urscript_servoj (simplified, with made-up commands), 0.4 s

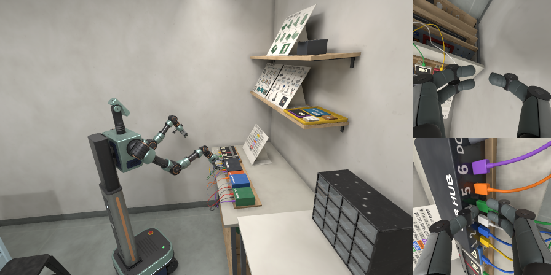R joints 40 -2 62 -28 -70 -138, 735 -316 880, 51 -41 -75, -59 47 -66, 12, tips 0 -14 146, 12 15 148, -12 16 147. L joints 54 -7 76 -6 -101 -98, 722 183 1064, 49 -1 -87, 16 98 8, 19, tips 0 18 130, 12 -17 131, -12 -18 131. Torso joints 700. Base. Camera -437 -1519 1800, 60 71 -35, 74 -67 -8
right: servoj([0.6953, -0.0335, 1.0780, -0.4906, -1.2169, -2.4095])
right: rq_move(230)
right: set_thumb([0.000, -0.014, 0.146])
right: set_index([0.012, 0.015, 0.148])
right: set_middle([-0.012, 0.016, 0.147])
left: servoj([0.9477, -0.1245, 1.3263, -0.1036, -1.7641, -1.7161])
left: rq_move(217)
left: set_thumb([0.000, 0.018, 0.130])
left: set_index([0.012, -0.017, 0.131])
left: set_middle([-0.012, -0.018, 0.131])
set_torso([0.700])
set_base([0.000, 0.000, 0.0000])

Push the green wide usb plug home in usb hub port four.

right: servoj([0.7179, -0.0234, 1.0404, -0.4958, -1.1896, -2.4008])
right: rq_move(255)
right: set_thumb([0.000, -0.013, 0.145])
right: set_index([0.012, 0.004, 0.143])
right: set_middle([-0.012, 0.003, 0.143])
left: servoj([0.9511, -0.1263, 1.3160, -0.1057, -1.7588, -1.7151])
left: set_thumb([0.000, 0.019, 0.130])
set_base([0.000, 0.000, 0.0004])
